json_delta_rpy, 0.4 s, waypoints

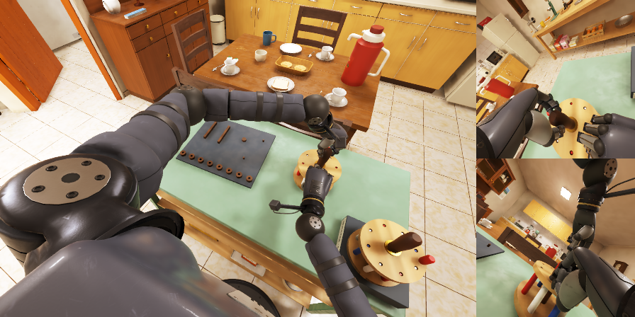R 562 97 92, 70 24 -67, 63 22 74, 0, tips 21 44 80, 17 47 124, 6 44 75, -10 40 66, -23 39 60. L 620 85 155, 0 0 -100, -85 53 0, 23, tips 15 -28 124, 24 -66 125, 6 -65 125, -10 -40 63, -21 -39 57. Base. Head 39 52. Camera 107 47 674, 48 38 -79, 63 -78 0

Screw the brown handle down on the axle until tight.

{"right": {"position": {"x": 1.5, "y": 0.5, "z": -3.8}, "rotation": {"roll": 0.4, "pitch": 0.8, "yaw": 0.0}, "thumb": {"thumb_x": -0.3, "thumb_y": -0.1, "thumb_z": 0.1}, "index": {"index_x": -0.2, "index_y": 3.2, "index_z": 0.9}, "middle": {"middle_x": 0.2, "middle_y": -0.6, "middle_z": 0.1}, "ring": {"ring_x": -0.1, "ring_y": 0.3, "ring_z": 0.5}, "little": {"little_x": 0.4, "little_y": -0.9, "little_z": 0.7}}, "left": {"position": {"x": 1.0, "y": -0.9, "z": -0.2}, "rotation": {"roll": 0.1, "pitch": -0.1, "yaw": -8.4}, "grip": 0.08, "thumb": {"thumb_x": 3.9, "thumb_y": -34.7, "thumb_z": -15.4}, "index": {"index_x": -2.7, "index_y": 17.8, "index_z": -6.0}, "middle": {"middle_x": -0.6, "middle_y": 15.0, "middle_z": -6.6}, "ring": {"ring_x": 0.1, "ring_y": -0.9, "ring_z": -4.7}, "little": {"little_x": 0.4, "little_y": -0.1, "little_z": -3.3}}, "base": {"forward": 0.1, "left": 0.0, "turn_left": 0.0}}
